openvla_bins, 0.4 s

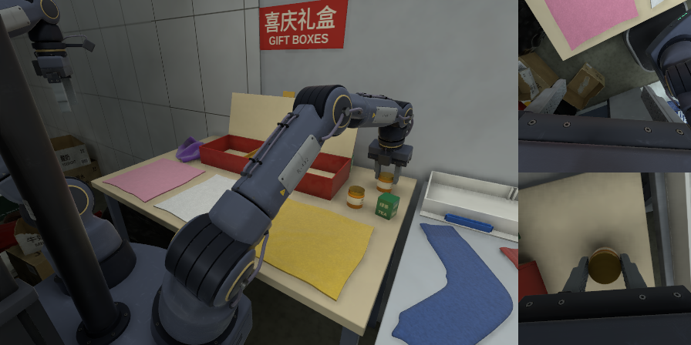R 409 15 833, 20 79 59, 73 28 -62, 45. L -525 -190 718, 3 90 43, 42 38 -82, 110. Base. Camera 433, -3 -90 -44

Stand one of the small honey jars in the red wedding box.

128 115 121 128 128 128 75 128 128 128 128 128 128 255 128 128 128
